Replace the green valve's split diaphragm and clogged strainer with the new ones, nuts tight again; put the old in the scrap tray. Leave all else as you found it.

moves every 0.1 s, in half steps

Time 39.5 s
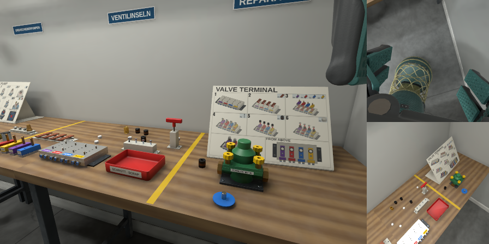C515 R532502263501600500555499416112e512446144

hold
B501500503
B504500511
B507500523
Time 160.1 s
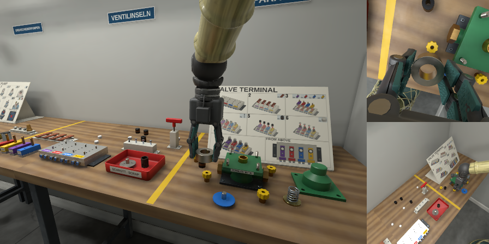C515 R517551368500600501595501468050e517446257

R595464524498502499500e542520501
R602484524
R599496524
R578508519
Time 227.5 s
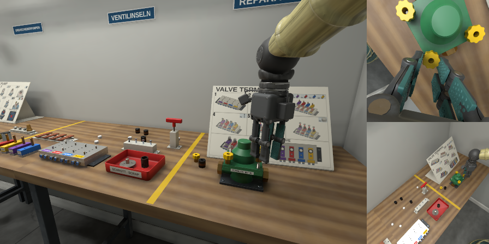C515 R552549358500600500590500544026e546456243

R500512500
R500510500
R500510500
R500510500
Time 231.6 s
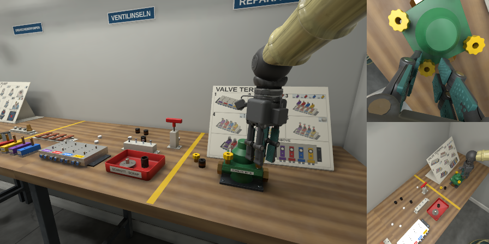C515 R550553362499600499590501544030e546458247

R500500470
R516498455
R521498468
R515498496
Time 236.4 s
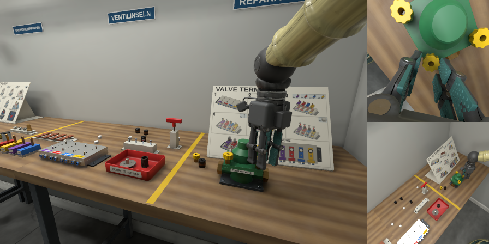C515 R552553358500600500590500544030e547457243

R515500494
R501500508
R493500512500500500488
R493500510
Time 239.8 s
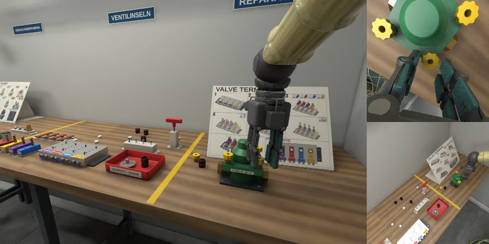C515 R550553358500600500600500500036e539452246

R495460504
R483440520500494500500
R468434539500490500500
R449448564500484500500
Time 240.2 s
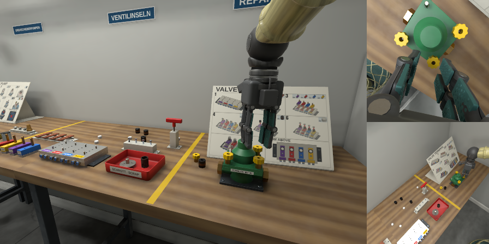C515 R545540364500600501600500505036e535450247

R433466582500480500500
R423488592500476500500e468526579
R422506594500476500500e469534584
R430534587500478500500e472540584
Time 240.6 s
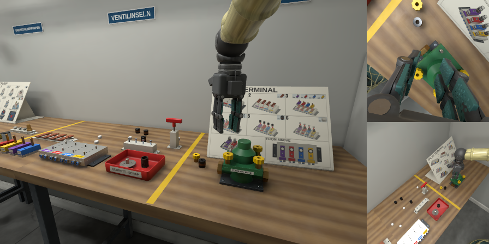C515 R529539383500600500597500522036e528455263

R433560582500480500500
R438576576502480501500
R442580571503480500500
R446578565503482500500
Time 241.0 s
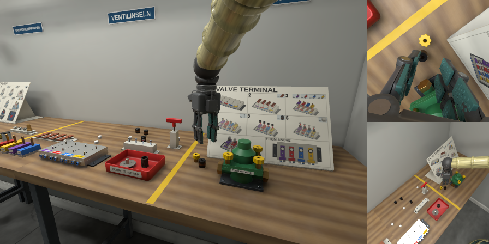C515 R516555400500600499593500537036e522466281

R451570558503486500500
R463552542502490501500
R477534528502492501500
R490516513
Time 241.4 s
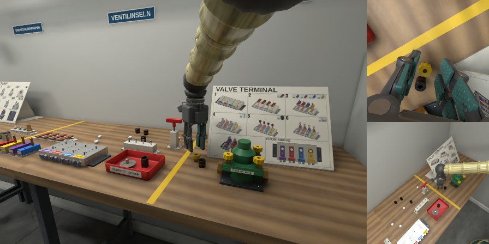C515 R509565408500600500590500544036e518475292

R498506503
hold
hold
R500512500
R500524497
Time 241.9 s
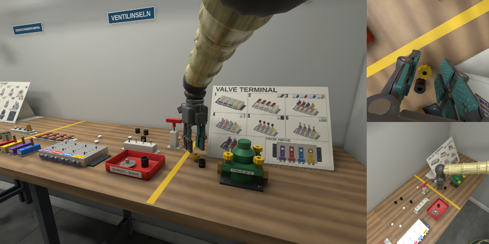C515 R509566408500600500590500544036e518475293

R500528497498500499500e506510505
R498522499
R500512500
R500504500
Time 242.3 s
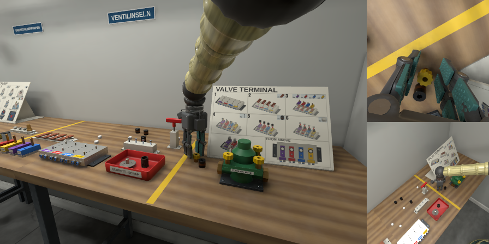C515 R508571408500600500590500544036e518477294

hold
R500500500500500500484
hold
hold
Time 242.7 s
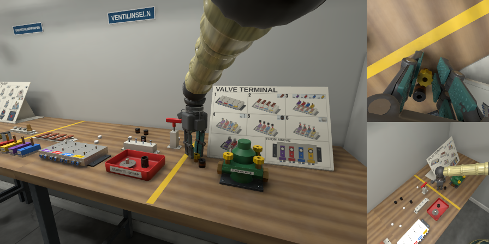C515 R509571408500600500590500544027e518477294

hold
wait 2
R500480500500500500490
R501456498
R512430491
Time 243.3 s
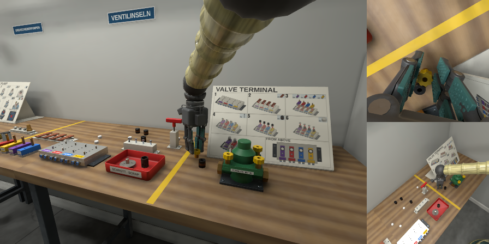C515 R509565408500600500590500544026e518475293

R526418485
R550422473
R569436462500500500500
R581462456e550482450
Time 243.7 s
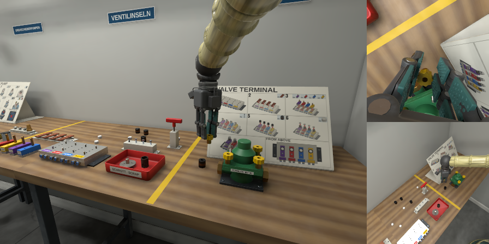C515 R521549401500600500590500544026e522469284

R580484457
R562498467
R540498477
R518498489
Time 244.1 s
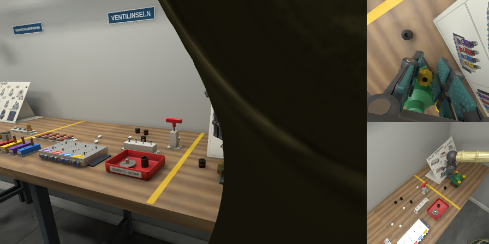C515 R533548395500600500590500544026e531467277

hold
hold
R497500500
hold
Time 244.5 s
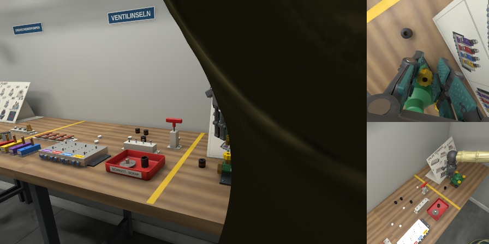C515 R534548394500600500590500544026e531467276

hold
R501500498
R502500494
R503500490
R504500488
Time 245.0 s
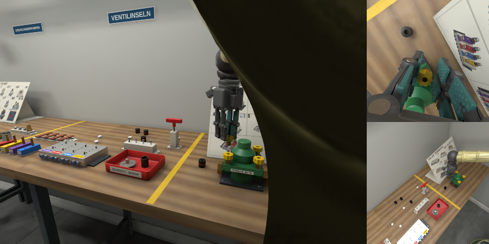C515 R534548393500600500590500544026e531466275

R504502491
R504504491
R503506492
R501506496
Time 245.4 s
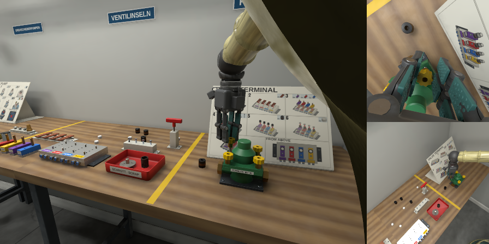C515 R535549391500600500590500544026e532466274

R500508500
R500510500
R500510500
R500512500
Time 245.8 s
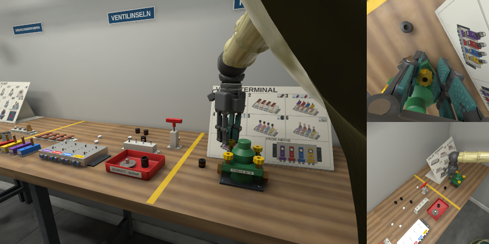C515 R535551391500600500590500544026e533466274

R500510500
R498506499
hold
hold
R499502502500500500510
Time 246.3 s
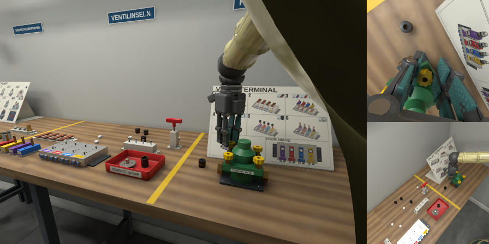C515 R535552391500600500590500543026e533466274

R501500498500500500503
R502498484
R506498469
R512496481
